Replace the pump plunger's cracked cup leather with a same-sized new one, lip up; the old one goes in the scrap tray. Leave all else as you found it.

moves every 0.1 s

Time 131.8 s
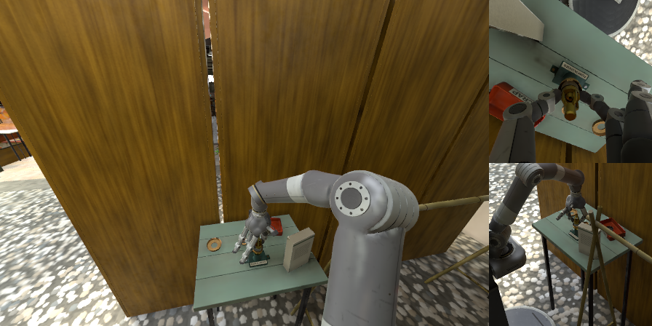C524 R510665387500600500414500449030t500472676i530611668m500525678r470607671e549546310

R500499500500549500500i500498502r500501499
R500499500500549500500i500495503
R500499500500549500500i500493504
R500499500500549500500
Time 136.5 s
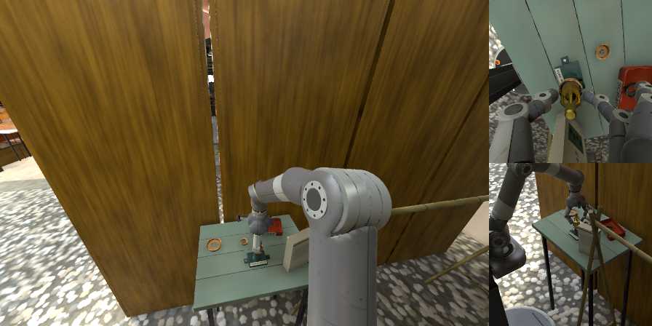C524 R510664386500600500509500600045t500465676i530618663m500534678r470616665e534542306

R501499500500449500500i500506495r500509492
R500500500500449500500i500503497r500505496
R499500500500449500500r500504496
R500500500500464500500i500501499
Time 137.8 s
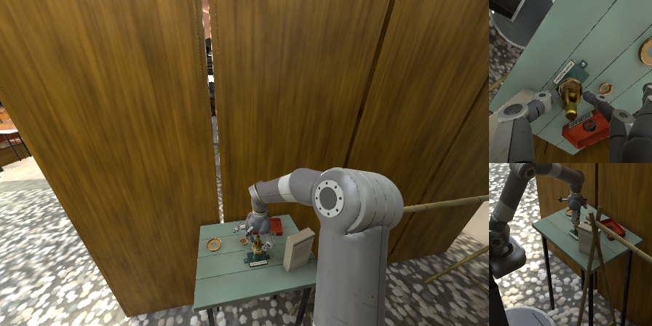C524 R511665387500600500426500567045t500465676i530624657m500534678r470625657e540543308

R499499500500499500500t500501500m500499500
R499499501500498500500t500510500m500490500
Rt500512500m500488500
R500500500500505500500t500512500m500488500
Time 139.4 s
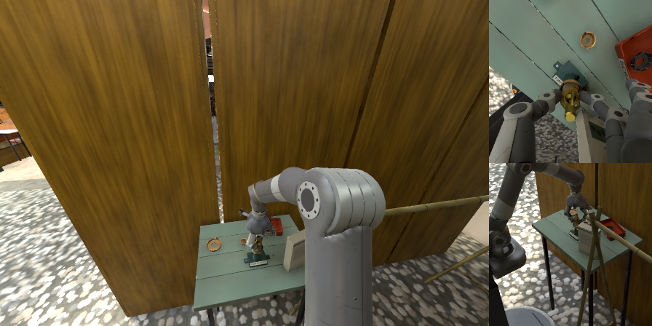C524 R510665387500600500560500580028t500473676i530604672m500525678r470603673e532542306

Rt500515495m500477492r500497501
R502499499500500499500t500505499i500501499m500492498r500502499
R502500499500499499500t500499500i500506497m500501500r500504498
R502500499500500500500t500498500m500502500r500504498
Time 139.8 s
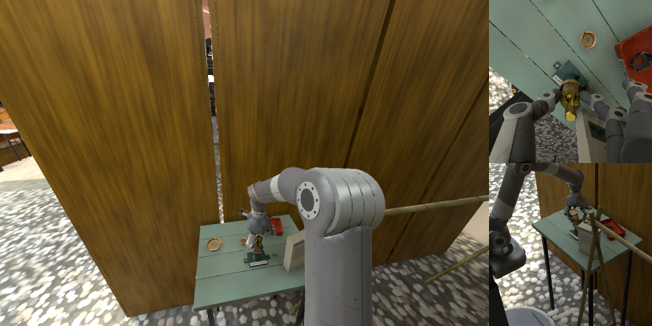C524 R510665387500600500559499581031t500472676i530601673m500526678r470603673e531542306

R502499499t500497500m500503500
R501493499499497500500t500496500m500503500
R500485500499491500500t500487500i500510494m500511500r500510493
R500474500500485500500t500480500i500514491m500519500r500513491
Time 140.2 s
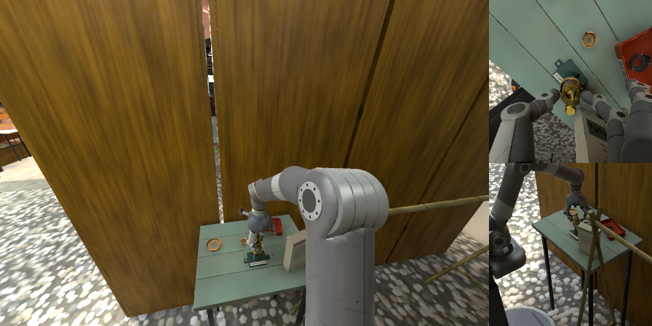C524 R510661387500600500554500584041t500467676i530606670m500531678r470606671e532541305

R500466500500480500500t500480500i500515490m500520500r500514490
R500461497500475500500i500511491r500512491
R501459494500474500500i500507494r500509493
R502463486499479500500t500497500i500503497
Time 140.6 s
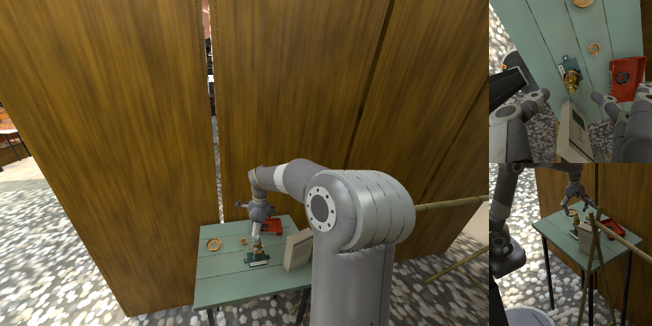C524 R510644385500600501521499598078t500448676i530620661m500550678r470622659e531538296

R503471479499485500500i500505496
R503481480499491500500r500501499
R503489486499495500500
R502495493
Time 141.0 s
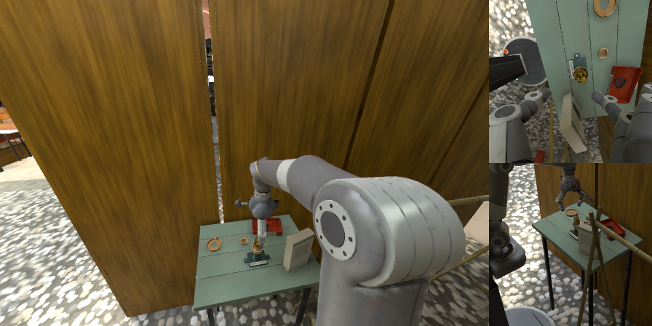C524 R512635378500600500504500600079t500448676i530624658m500550678r470624658e529535286

R501499498500499500500
Rr500502498
hold
hold
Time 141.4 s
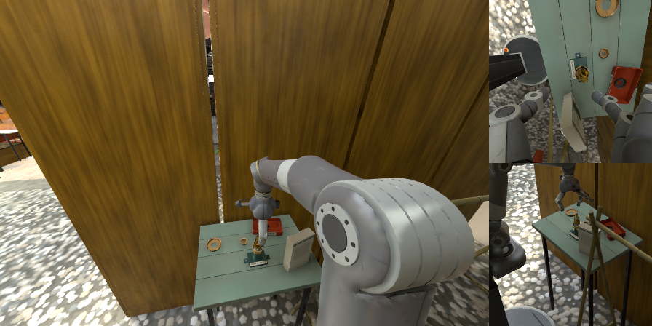C524 R512634377500600500503500600079t500448676i530625657m500550678r470623659e529534284

hold
hold
hold
hold
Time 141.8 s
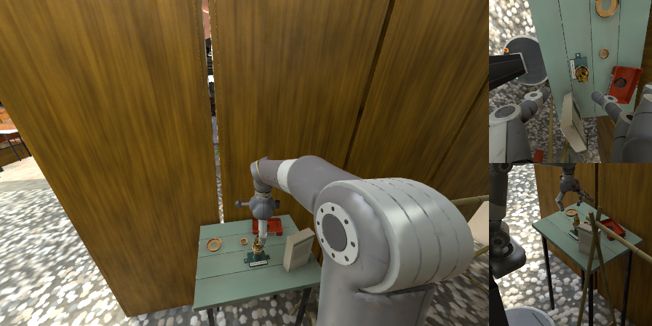C524 R512635377500600500503500600079t500448676i530625657m500550678r470623659e529534284

hold
hold
hold
hold
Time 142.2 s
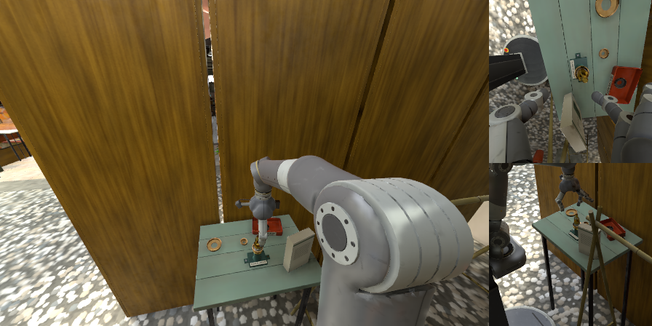C524 R512635377500600500503500600079t500448676i530625657m500550678r470623659e529534285

done
